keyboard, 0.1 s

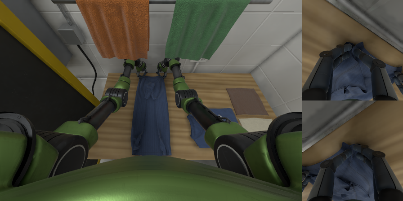R 95 730 643, 0 100 0, 90 0 -43, 6, tips 0 -10 146, 12 10 147, -12 15 147. L -83 730 647, 0 100 0, 91 0 42, 6, tips 0 11 146, 12 -10 147, -12 -14 146. Base. Head 0 62. Camera 1550, 0 88 47, 100 0 0

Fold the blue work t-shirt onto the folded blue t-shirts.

R> a1 x6 thumb 0 1 0 index 0 -2 0 middle 0 -2 0 L> d1 x6 thumb 0 -2 0 index 0 1 0
